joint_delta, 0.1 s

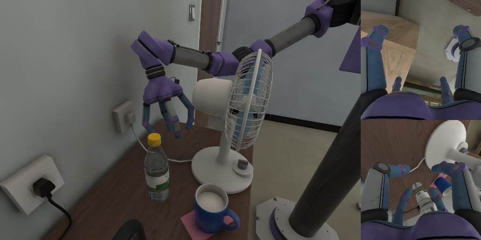R joints 45 32 56 105 -145 -16, 656 -482 951, 0 40 -92, 44 82 36, 82, tips 0 -51 179, 50 0 179, 0 51 179, -51 0 179. L joints 49 0 55 48 -131 137, 736 258 892, 0 0 -100, 0 -100 0, 195, tips 0 110 179, 110 0 179, 0 -110 179, -110 0 179. Camera 984 -119 1287, -60 -61 -52, -71 70 1

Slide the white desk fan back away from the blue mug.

R447518501622503538499t500500500i500500500m500500500r500500500 L500500499499500500500
